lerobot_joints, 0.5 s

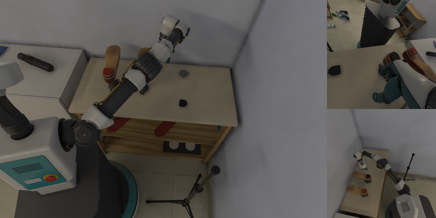R joints -36 127 37 -25 108 32, 439 -565 172, -2 -23 -97, -35 91 -21, 40, tips 15 9 125, 15 85 126, 6 44 74, -10 41 66, -21 39 59. Torso joints 190. Base. Camera -312 -372 922, 53 -15 -84, -23 -97 3
{"j1.pos": -35.9, "j2.pos": 127.3, "j3.pos": 36.9, "j4.pos": -25.1, "j5.pos": 107.7, "j6.pos": 32.2, "grip.pos": 41, "thumb_x.pos": 15.2, "thumb_y.pos": 9.2, "thumb_z.pos": 124.6, "index_x.pos": 15.1, "index_y.pos": 84.5, "index_z.pos": 125.9, "middle_x.pos": 6.5, "middle_y.pos": 43.5, "middle_z.pos": 74.2, "ring_x.pos": -9.6, "ring_y.pos": 40.6, "ring_z.pos": 66.0, "little_x.pos": -21.1, "little_y.pos": 38.9, "little_z.pos": 59.5, "t1.pos": 190.5, "forward.pos": 0.0, "left.pos": 0.0, "turn_left.pos": 0.0}

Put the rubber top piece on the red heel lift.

{"j1.pos": -35.3, "j2.pos": 115.7, "j3.pos": 41.4, "j4.pos": -47.0, "j5.pos": 108.2, "j6.pos": 0.5, "grip.pos": 41, "thumb_x.pos": 15.1, "thumb_y.pos": 9.3, "thumb_z.pos": 124.6, "index_x.pos": 15.2, "index_y.pos": 84.6, "index_z.pos": 125.9, "middle_x.pos": 6.5, "middle_y.pos": 43.5, "middle_z.pos": 74.3, "ring_x.pos": -9.7, "ring_y.pos": 40.7, "ring_z.pos": 65.4, "little_x.pos": -20.9, "little_y.pos": 38.9, "little_z.pos": 59.5, "t1.pos": 190.5, "forward.pos": 0.0, "left.pos": 0.0, "turn_left.pos": 0.0}
